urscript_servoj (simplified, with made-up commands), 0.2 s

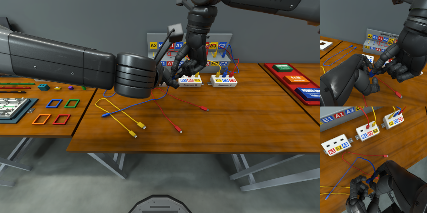R joints 137 21 -111 75 128 -91 115, 541 -51 185, -31 61 -73, 28 -68 -68, 0, tips 15 38 123, 17 57 124, 6 45 63, -11 42 56, -22 42 51. L joints 133 24 -106 118 54 -65 150, 540 -44 166, 30 -64 -71, -91 -42 0, 15, tips 17 -26 106, 17 -69 108, 6 -43 71, -10 -41 62, -22 -40 56. Torso joints 136. Base. Head 0 36. Camera 201 0 424, 65 0 -76, 0 -100 0
right: servoj([2.3888, 0.3602, -1.9335, 1.3086, 2.2324, -1.5819, 2.0024])
right: rq_move(255)
right: set_thumb([0.015, 0.038, 0.123])
right: set_index([0.017, 0.057, 0.124])
right: set_middle([0.006, 0.045, 0.063])
right: set_ring([-0.011, 0.042, 0.056])
right: set_little([-0.022, 0.042, 0.051])
left: servoj([2.3261, 0.4184, -1.8562, 2.0618, 0.9451, -1.1262, 2.6181])
left: rq_move(214)
left: set_thumb([0.017, -0.026, 0.106])
left: set_index([0.017, -0.069, 0.108])
left: set_middle([0.006, -0.043, 0.071])
left: set_ring([-0.010, -0.041, 0.062])
left: set_little([-0.022, -0.040, 0.056])
set_torso([0.136])
set_base([0.000, 0.000, 0.0000])
set_head([-0.0003, 0.6269])

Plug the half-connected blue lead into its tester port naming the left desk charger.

right: set_thumb([0.017, 0.044, 0.120])
right: set_index([0.017, 0.051, 0.122])
right: set_middle([0.006, 0.044, 0.063])
right: set_little([-0.021, 0.041, 0.051])
left: servoj([2.3380, 0.4482, -1.8514, 2.0879, 0.9560, -1.1294, 2.6084])
left: rq_move(213)
left: set_thumb([0.017, -0.025, 0.106])
left: set_middle([0.006, -0.044, 0.074])
left: set_ring([-0.010, -0.040, 0.066])
left: set_little([-0.022, -0.040, 0.058])
set_head([-0.0030, 0.6266])
